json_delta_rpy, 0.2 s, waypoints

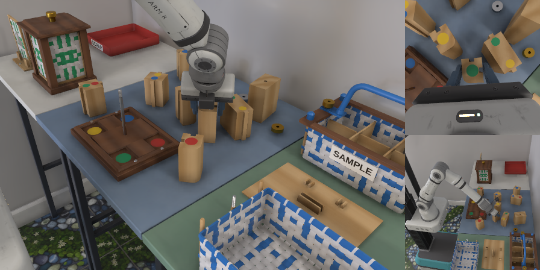R 628 40 79, 32 38 -87, 75 -66 0, 49. Base. Camera 164 -538 517, 50 65 -57, 80 -60 2

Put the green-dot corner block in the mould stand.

{"arm": {"position": {"x": 1.6, "y": 2.2, "z": -4.7}, "rotation": {"roll": 0.0, "pitch": -0.1, "yaw": 0.0}, "grip": 0.32}}
